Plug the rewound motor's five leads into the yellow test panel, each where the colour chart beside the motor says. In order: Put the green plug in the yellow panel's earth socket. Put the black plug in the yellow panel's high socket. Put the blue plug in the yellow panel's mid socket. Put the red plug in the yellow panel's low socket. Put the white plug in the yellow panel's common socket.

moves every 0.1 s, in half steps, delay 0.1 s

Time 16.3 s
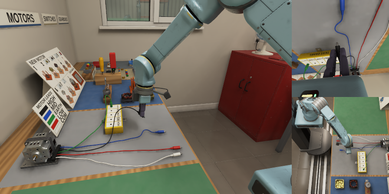C527 R497586381488599493528496404010e556483353

R432504507490496536500
R434508506490498536500
R431512502489498539500
R433514498489498539500
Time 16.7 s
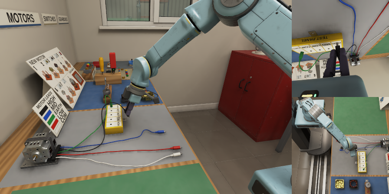C527 R482587383461591485531497405010e560490365

R440514494490496536500
R453514491488496534500
R465512491490498530500
R480510493494500522500
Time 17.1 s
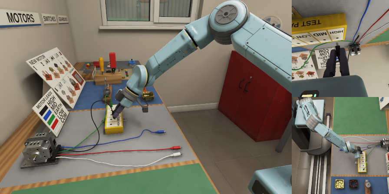C527 R469589382439576477534499406010e565504379

R490506493
hold
hold
hold
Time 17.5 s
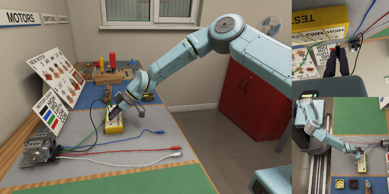C527 R466590381432569475534500406010e568510384

hold
hold
hold
hold
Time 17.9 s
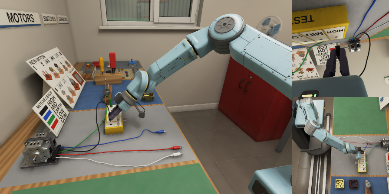C527 R466590381432569475534500406010e567510384

hold
hold
hold
hold
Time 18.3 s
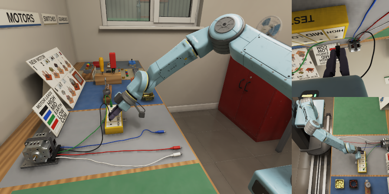C527 R466590381432569475534500406010e567510384

hold
R502510499
R503516500
R503516500
R500514500
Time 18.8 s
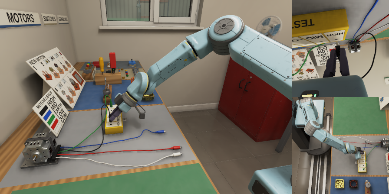C527 R466592381432569475535500406010e567511384

R499512498
R500510500
hold
R500506500
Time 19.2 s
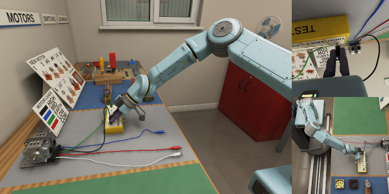C527 R466594381432569475534500406010e567513385

hold
hold
R502508499
R502514499
R502516499
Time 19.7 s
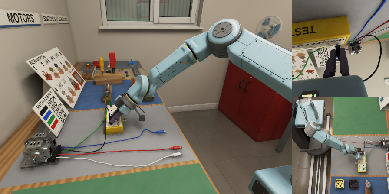C527 R466595381431568475534501406010e567514385

R502518499
R502520499499500498500
R502518499
R502508499
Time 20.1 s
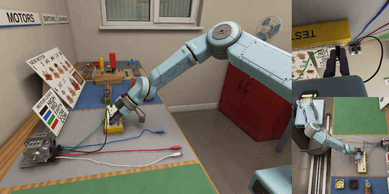C527 R466596381431567475534501406010e568515386

R502500499
R502498499
hold
hold
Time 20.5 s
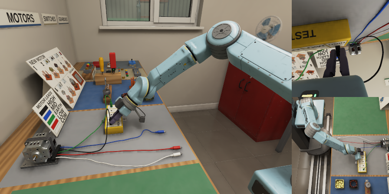C527 R466596381431568475534500406010e568515386

R502498499500500500510
R502498499500500500508
hold
hold
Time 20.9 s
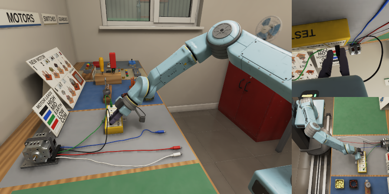C527 R466596381431568475534500406018e568515386

hold
hold
R507496500501500494500
R516492501501500489500
R522486503504502482500
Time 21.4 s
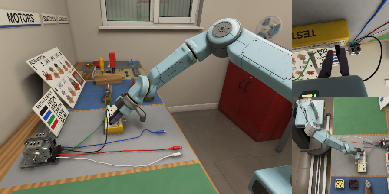C527 R467595381433570475534499406018e567513385

R530484507506502472500
R539480505509502465500
R546478505509504463500
R551480504509506463500
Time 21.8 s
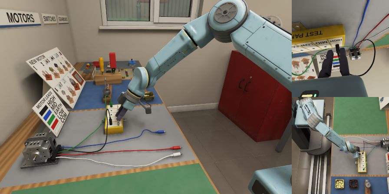C527 R475591382450584480532497405018e562500375

R550484502511504461500
R550488499511504461500
R550492497509504463500
R554494494510504460500
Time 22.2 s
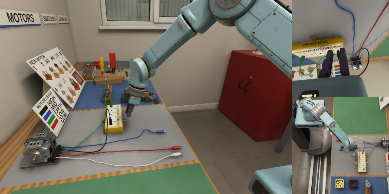C527 R486588382474596488527496404018e556489360

R552496493510504460500
R551498491509504460500
R551502491510504460500
R550506489510504460500
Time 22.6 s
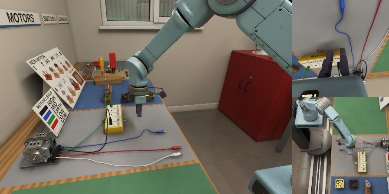C527 R497587381503600495522495403018e550486349

R549510488509504463500
R550514487508504461500
R546516485510504460500
R542522485511504461500
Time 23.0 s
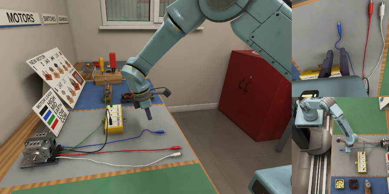C527 R508589378531595501518496402018e543488342

R539528488509504463500
R530530490508504461500
R518530491509504463500
R509524495507502470500
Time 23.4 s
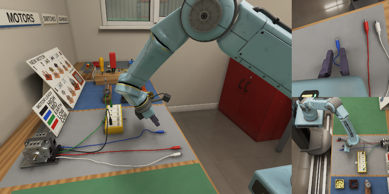C527 R516595376557582506513498401018e534496336

R504516499506502478500
R502508499501500489500
R502502499500500497500
hold
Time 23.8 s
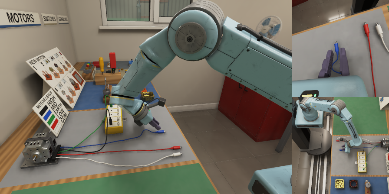C527 R517598375567573508512500401018e528505334

hold
R506512505
R513526510500502500500
R513532510
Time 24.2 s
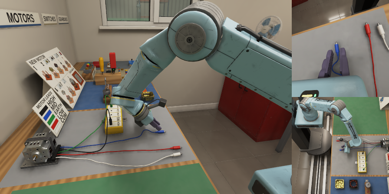C527 R518600376567573508512500401018e528505334

R509532505
R505526504
R501518502
R500510503500500500500
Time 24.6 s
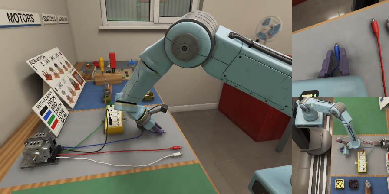C527 R519606377568573507511500401018e527510337

R500504503
hold
hold
R500502503500500500482
hold
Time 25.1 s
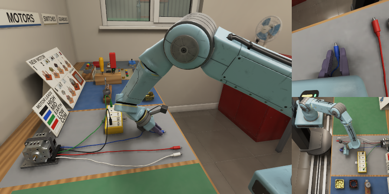C527 R519607377568573507511500401018e526511337

hold
R500502503
hold
hold
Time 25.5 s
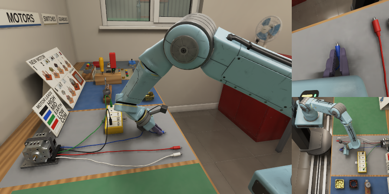C527 R519607378568573507511499401011e526511337

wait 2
R501492502499498506500
R501482504497498515500
R496466505495498526500
R490458507493496533500
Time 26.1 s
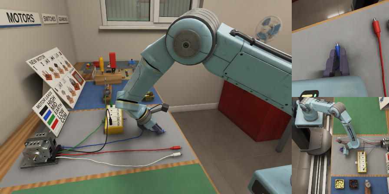C527 R519605378564577507512499401010e529507338

R481454512490496536500
R472456516490496536500
R463460521492496536500
R456466521492496536500
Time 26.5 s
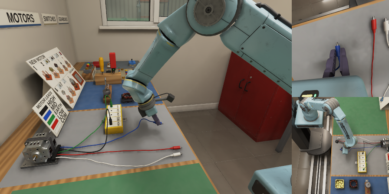C527 R515595381541591503515496401010e539493342

R451474522491496537500
R449480522491496537500
R447484523491496537500
R444488523491496537500
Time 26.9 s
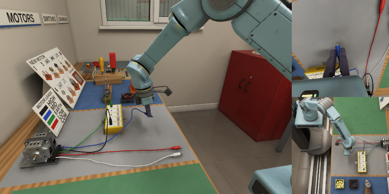C527 R505589385515599498520495402010e548488349

R442492520491496537500
R441494518491496537500
R441498515491496537500
R441502512491496537500
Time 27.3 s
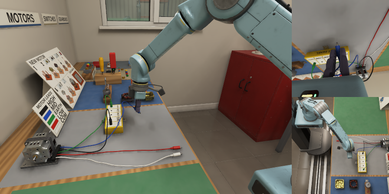C527 R492586390487599491525495403010e554489358

R439506509491496537500
R436510506491496537500
R437512503491496537500
R439514499491494537500
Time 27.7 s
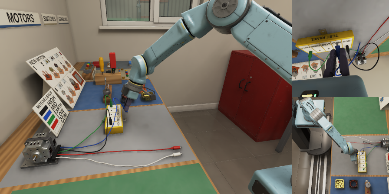C527 R479587392461591484529496405010e558496368

R448514495491494537500
R455514491491496537500
R468512492492498529500
R480510493495498519500
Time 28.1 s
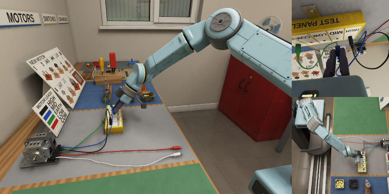C527 R467589392438575477534499406010e563508380

R491506495497498512500
hold
hold
hold
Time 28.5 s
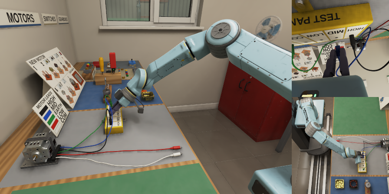C527 R464590391431568474535500406010e566514385

R499502498
hold
R500504500
R500510500
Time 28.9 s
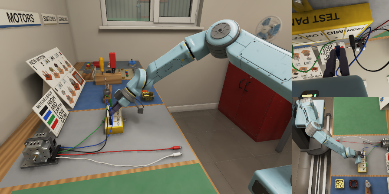C527 R464591390431568474535500406010e566514385

R500514500
R500514500
R500512500
R500512500
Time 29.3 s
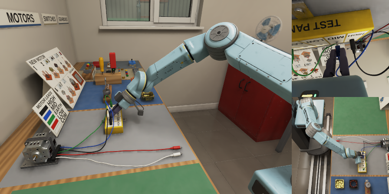C527 R464593391431568474535500406010e566516385

R500510500
hold
hold
R500512500
R500516500
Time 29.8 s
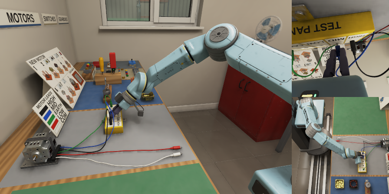C527 R464594391431568474535500406010e566517386

R500518500
R499522498
R499526498
R499526498
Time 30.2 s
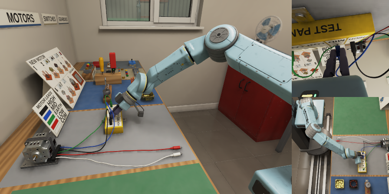C527 R464595391430567474535501406010e566518386

R499514498
R500500500
R499498498
hold
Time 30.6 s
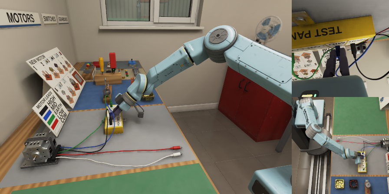C527 R464596391431567474535500406010e566518386

hold
R500498500500500500510
R500498500500500500507
hold
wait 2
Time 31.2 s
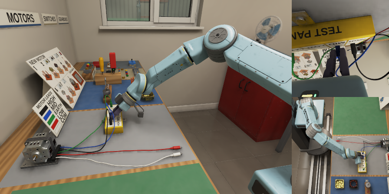C527 R464596391431568474535500406010e566518386

hold
hold
hold
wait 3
R510496500502500496500
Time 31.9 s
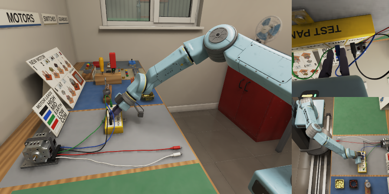C527 R464595390431568474535500406018e566518386

R522490499503502490500
R533482497504502482500
R540480497506502475500
R551480491510502470500
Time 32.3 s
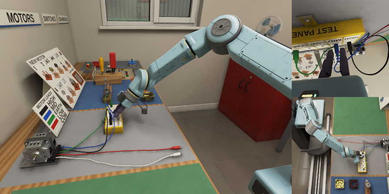C527 R470593390438575477534499406018e566511383

R559480485510502464500
R563482480510502464500
R562486475509502465500
R561490471509504465500
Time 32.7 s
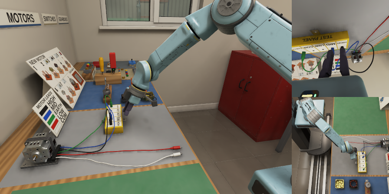C527 R483589387458589484532498405018e562495370

R560492466510502464500
R558494463510502464500
R556496465510502464500
R555498463510502464500
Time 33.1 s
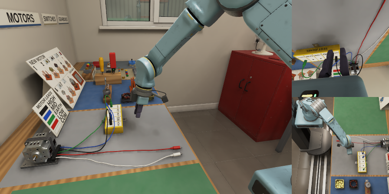C527 R496588379482598491528496404018e557484356

R555500460510502464500
R555504460509502463500
R554506459509502463500
R554506459510504464500
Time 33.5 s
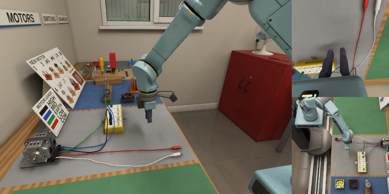C527 R508588371509600498525496403018e552480342

R553508457510504464500
R550512457510502464500
R548514458509502465500
R548518458509502465500
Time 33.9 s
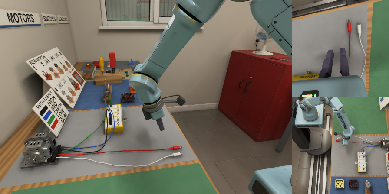C527 R519590362534594505522498402018e546480331

R545522460510502464500
R536526465510502464500
R528526474509502465500
R516524485506502472500
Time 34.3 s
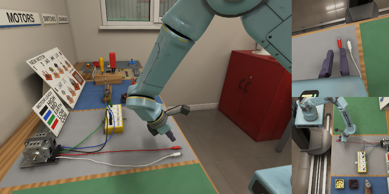C527 R528595354558581511519499402018e537486322

R508520491505502481500
R503510498503500490500
hold
hold
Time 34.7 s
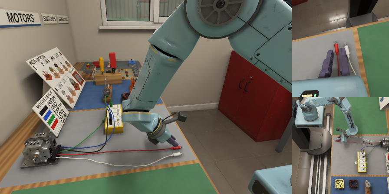C527 R530598352567573513519500402018e531493319

hold
R506512505500504500500
R513526510500506500500
R511534511
R508532507500504500500
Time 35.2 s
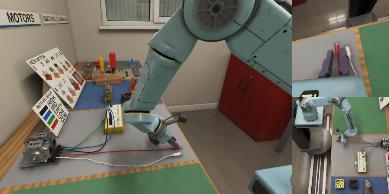C527 R531601353568573511516500401018e530495321

R505526504
R501518502
R498508501
R498504504
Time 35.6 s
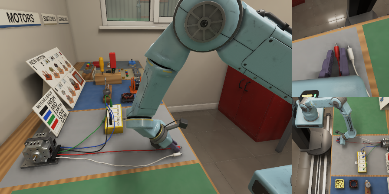C527 R532606354568573510515500401018e528499323

hold
hold
R500502503500500500482
hold
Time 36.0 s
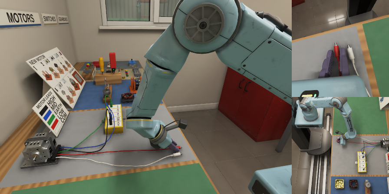C527 R532607354568573510514500401017e528499323

hold
hold
hold
hold
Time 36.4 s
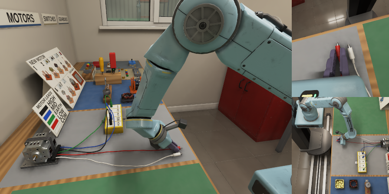C527 R532607355568573510514499401010e528499323

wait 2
R501488504499498508500
R499472508497498515500
R492458516494498525500
R480452526490498533500
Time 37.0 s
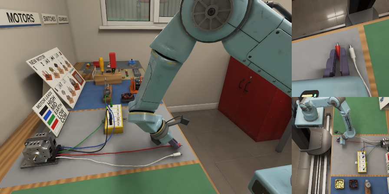C527 R532603356562578509516499401010e531495324

R466454538490496536500
R455458550491496537500
R446468551492496536500
R443472554492496536500
